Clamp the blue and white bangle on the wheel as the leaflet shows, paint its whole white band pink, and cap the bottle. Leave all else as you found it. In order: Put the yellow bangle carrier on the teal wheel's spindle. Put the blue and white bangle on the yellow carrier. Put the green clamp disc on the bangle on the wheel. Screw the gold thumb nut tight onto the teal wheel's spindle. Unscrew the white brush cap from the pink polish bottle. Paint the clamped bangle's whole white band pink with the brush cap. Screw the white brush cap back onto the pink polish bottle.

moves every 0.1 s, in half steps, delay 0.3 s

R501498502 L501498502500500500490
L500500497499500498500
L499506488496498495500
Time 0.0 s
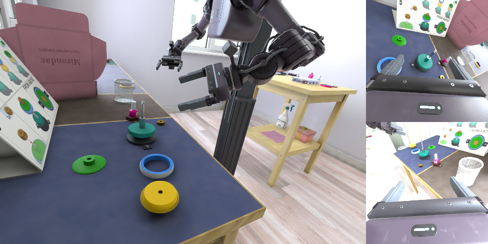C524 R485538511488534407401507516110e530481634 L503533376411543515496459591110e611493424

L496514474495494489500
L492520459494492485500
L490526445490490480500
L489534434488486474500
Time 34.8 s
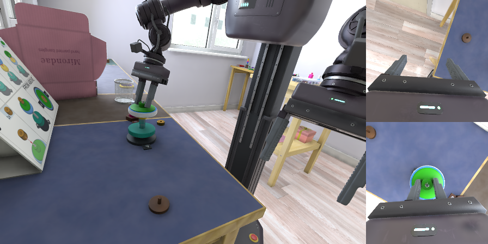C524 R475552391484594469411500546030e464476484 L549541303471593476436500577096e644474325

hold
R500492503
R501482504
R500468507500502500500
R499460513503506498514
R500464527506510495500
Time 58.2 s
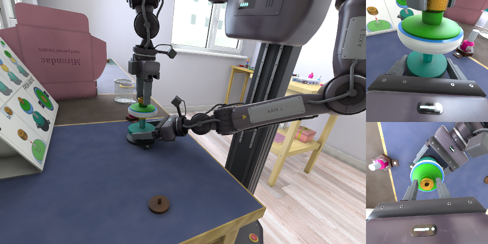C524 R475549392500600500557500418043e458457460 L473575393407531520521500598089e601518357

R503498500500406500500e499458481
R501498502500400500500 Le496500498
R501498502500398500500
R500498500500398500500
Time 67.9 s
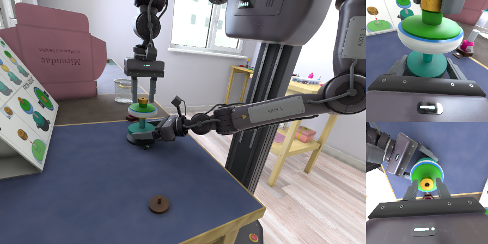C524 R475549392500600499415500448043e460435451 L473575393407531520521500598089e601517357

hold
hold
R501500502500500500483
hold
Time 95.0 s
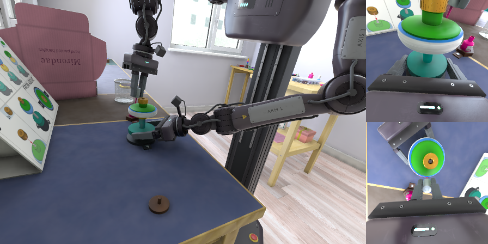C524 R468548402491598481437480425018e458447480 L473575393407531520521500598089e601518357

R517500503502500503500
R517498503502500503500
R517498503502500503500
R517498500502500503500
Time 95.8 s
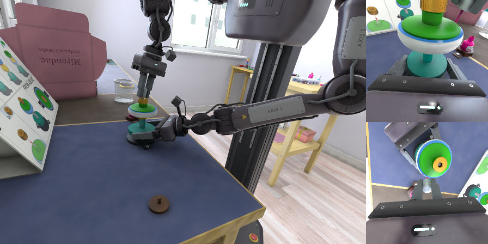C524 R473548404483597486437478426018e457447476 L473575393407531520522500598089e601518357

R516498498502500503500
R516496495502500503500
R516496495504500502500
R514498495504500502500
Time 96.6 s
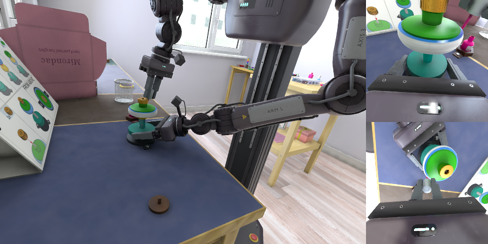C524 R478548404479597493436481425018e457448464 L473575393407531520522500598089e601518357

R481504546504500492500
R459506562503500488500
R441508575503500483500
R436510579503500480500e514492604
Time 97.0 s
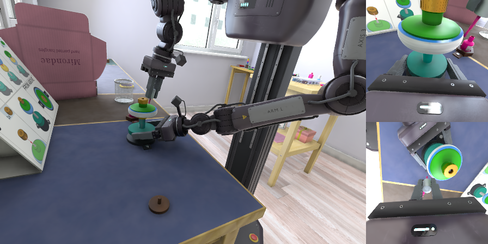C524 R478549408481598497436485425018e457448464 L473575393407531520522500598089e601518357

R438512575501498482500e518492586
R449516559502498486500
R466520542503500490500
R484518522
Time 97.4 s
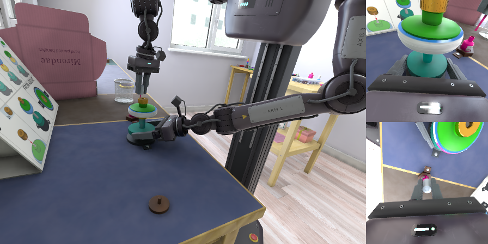C524 R465551424494600499435495424018e459447486 L473575393407531520521500598089e601517357

R498514507
R501508502500500500500
hold
hold
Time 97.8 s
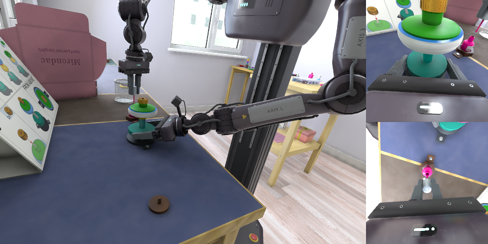C524 R459555432500600500435500424018e462447495 L473575393407531520521500598089e601518357

hold
R503500498
R503504498
R503512498
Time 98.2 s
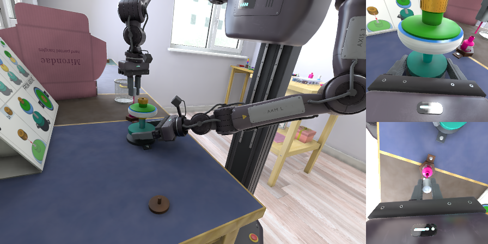C524 R458556432500600500435500424018e462448495 L473575393407531520521500598089e601518357

R504518499499500498500
R504524499
R502526499
R503526500
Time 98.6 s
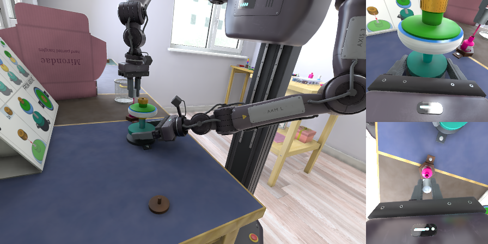C524 R459558431500600500435500424018e461448494 L473575393407531520521500598089e601518357

R503524500
R504518499
R503510500
hold
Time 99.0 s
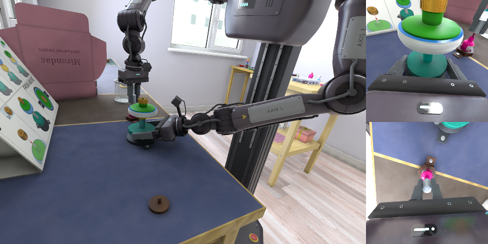C524 R459564431501600499435500424018e461451492 L473575393407531520521500598089e601518357

hold
hold
R502498499
hold
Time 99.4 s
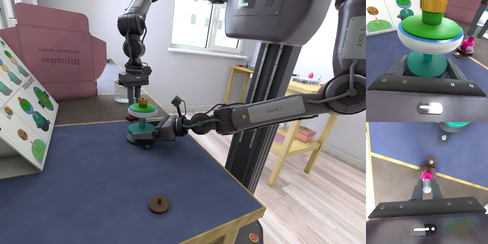C524 R459567431501600499435500424018e460452491 L473575393407531520521500598089e601518357

R503490500
R503482500
R503468500
R502456499
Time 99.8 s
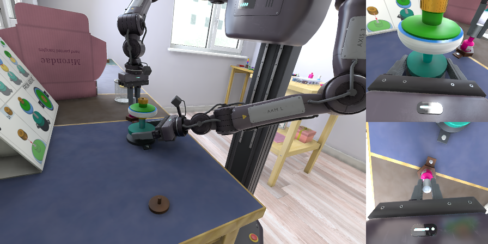C524 R459566431501600499435500424018e460452491 L473575393407531520521500598089e601518357

R502452496
R505452489502500499500
R509460469502500493500
R512468445506500488500
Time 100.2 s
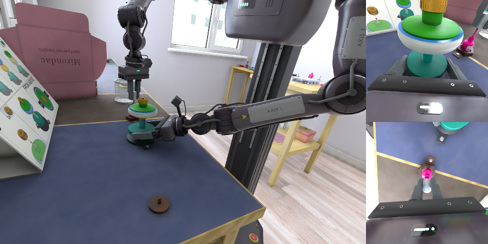C524 R459559431501600499435500424018e461449493 L473575393407531520521500598089e601518357

R514478421508500484500e478490402
R516486407507500482500
R517488408508500484500
R519490417507500485500
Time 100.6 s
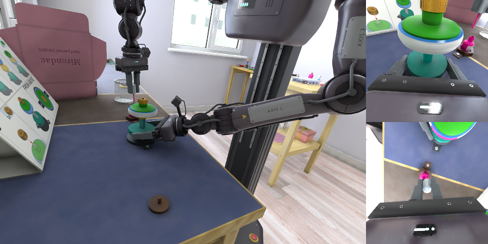C524 R460551422507600502435507424018e459447488 L473575393407531520521500598089e601518357

R516492437506500491500
R513496461505500496500
R507498475503500500500
R502498486504500502500
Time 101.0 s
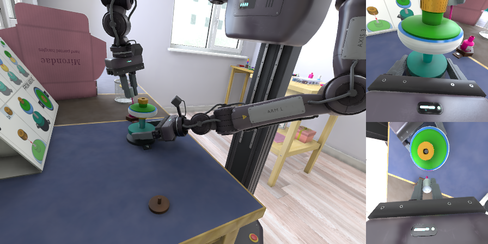C524 R463549402519598508436519425018e457447465 L473575393407531520521500598089e601518357

R502498486504498502500
R502498486502498503500
R502498486501498502500
R501498484501500502500e507490473
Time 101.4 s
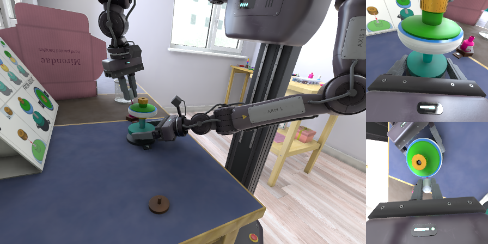C524 R464549398519597513436522426018e459447455 L473575393407531520521500598089e601518357

R504498485501500502500e508484470
R504498485501498504500e508490474
R505498486502498503500e508498474
R507498485501498502500e508502477
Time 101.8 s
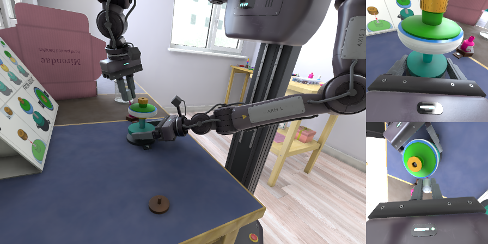C524 R463549395516597516436523426018e460446449 L473575393407531520521500598089e601518357

R507496485500498503500e508500477
R509496486500498503500 Le493496500
R510500490501498502500
R510500490502500503500
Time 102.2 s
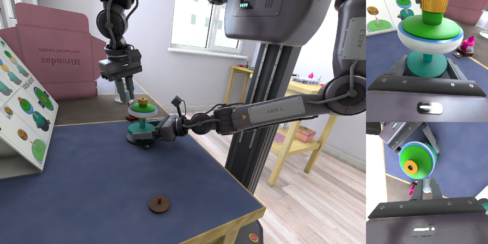C524 R463549392512598519437522426018e462445444 L473575393407531520521500598089e602518357

R511496487501500502500
R512498489501498502500
R512498489500498503500
R513498491500500503500
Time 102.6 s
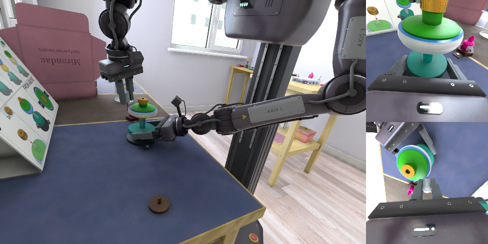C524 R463549390507598521436520426018e463445441 L473575393407531520521500598089e601518357

R511498492500500503500e510496483
R514500492500498503500 Le496500501
R514500492500498503500e509502481
R514500495502500503500 Le500506497
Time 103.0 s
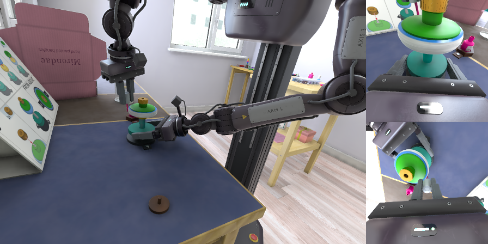C524 R464548387503598521436518425018e464445438 L473575393407531520521500598089e601517357

R514498495501500502500e508498484
R513500498500500503500
R515496497500500503500
R515498497500498503500e511492482
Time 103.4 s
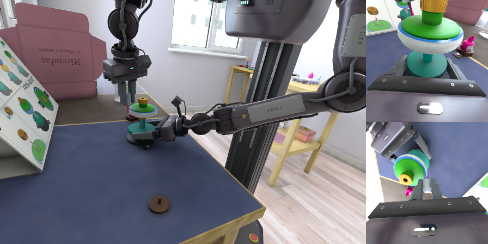C524 R465549384498598521436515425018e466444435 L473575393407531520521500598090e601516358

R513500498e511488482
R511500502502500499500
R508500504
hold
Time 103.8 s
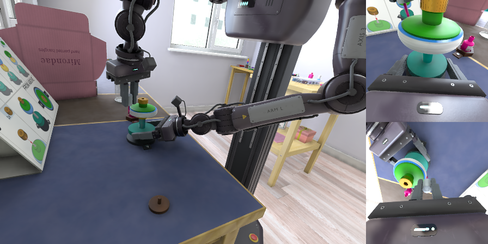C524 R466548383494598520436512424018e467443433 L473575393407531520521500598089e601517357

hold
R504498509496500495500
R503498510491502491500
R501496512487502485500
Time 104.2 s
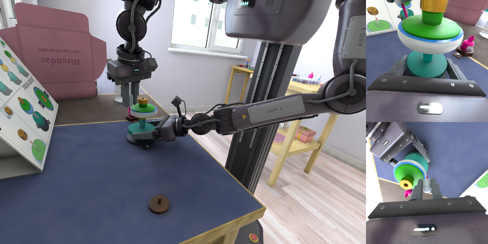C524 R467549382494598520436512424018e468442431 L473575393407531520521500598089e601517357

R499496516481502481500
R496498518476502480500
R495498521476502480500
R496498522477502482500
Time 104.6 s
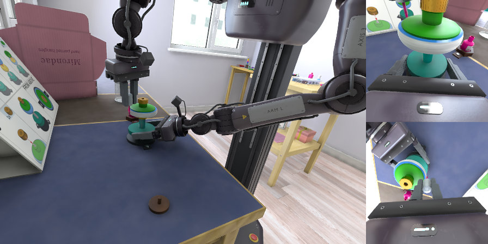C524 R466548383501599511436509424018e464441438 L473575393407531520522500598089e601517357

R496500522477502485500
R498500524483500490500
R499500523489500495500
R503500518493498498500
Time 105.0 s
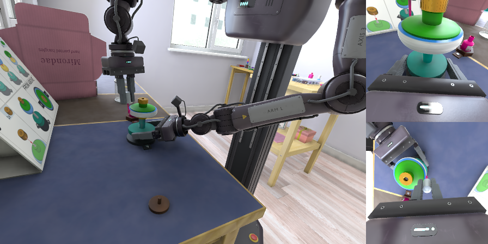C524 R464548385514599491435502424018e459443455 L473575393407531521522500598089e601517357

R505500516497498500500
R506500518498500501500
R507500520498500504500
R505500521500498503500
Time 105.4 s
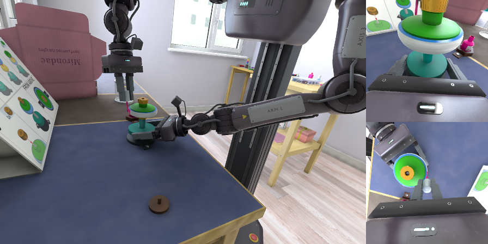C524 R463548389516597482435496424018e457444466 L473575393407531520522500598089e601517357

R507500520500498503500
R507500517500498503500
R509500516500500503500
R511498515498500501500
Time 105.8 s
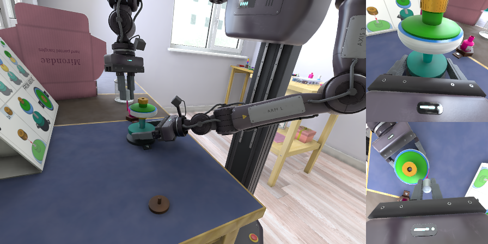C524 R463548391512597480435492424018e457444471 L473575393407531520522500598089e601517357

R511498515497498502500
R511498515498498504500
R512500516500500503500
R513500515500500503500
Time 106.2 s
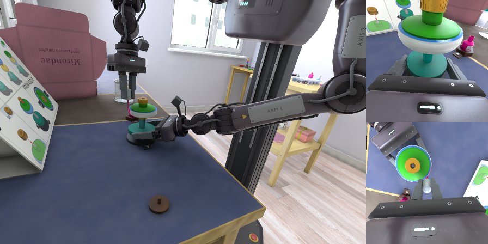C524 R463548394508597478435488425018e457443474 L473575393407531520522500598089e601517357

R513500515500500503500
R515500514500500503500
R514498512500500503500
R515498511501498504500
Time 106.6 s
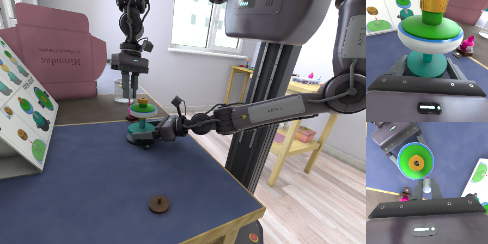C524 R463548396503597477436484425018e458443477 L473575393407531520522500598089e601517357

R515498511501498504500
R515498511501500502500
R515498511501500502500
R513498511500500503500
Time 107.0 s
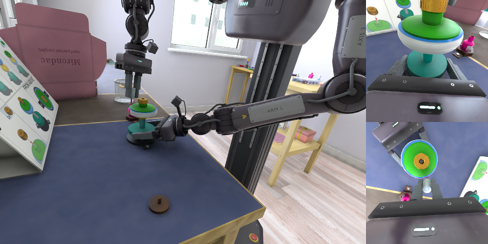C524 R465548399498597477436481425018e458443479 L473575393407531520522500598089e601517357

R509500516501500504500
R501502532504500502500
R491502549507502500500
R482504567513502498500e507506537
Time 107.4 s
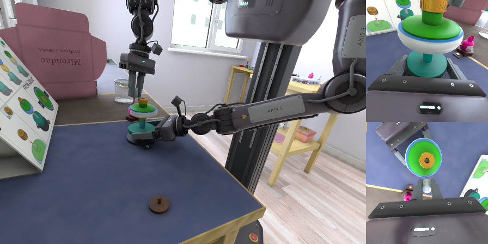C524 R466548401495597478437480425018e458443480 L473575393407531520522500598089e601517357

R478508582518500494500e509508540
R479510587520500493500
R481512583518502494500
R487518567515502497500
